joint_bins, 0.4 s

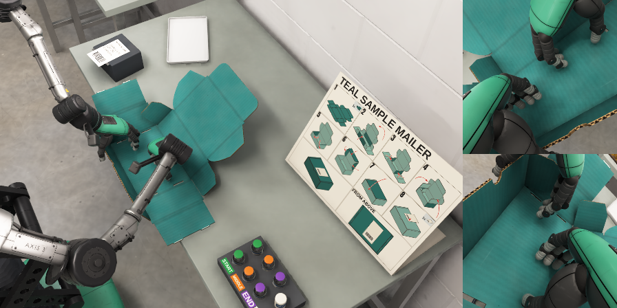R joints 41 25 -46 80 73 -72 -59, 480 -53 837, 2 0 -100, 2 100 0, 51, tips 15 14 124, 21 80 125, 4 80 125, -12 81 122, -27 83 109. L joints 92 31 -121 117 41 -67 105, 397 49 857, -12 -1 -99, -99 -2 12, 80, tips 14 1 124, 21 -93 125, 4 -94 126, -13 -94 121, -27 -95 107. Torso joints 316. Base. Camera 244 -849 1947, 30 53 -79, 86 -51 -1

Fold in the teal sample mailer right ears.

129 127 128 125 128 128 127 146 128 127 129 129 128 128 128 128 129 128 128 128 128 128 128 117 122 127 106 131 141 119 205 129 127 128 128 128 128 128 128 128 128 128 128 128 128 128 128 128 128 128
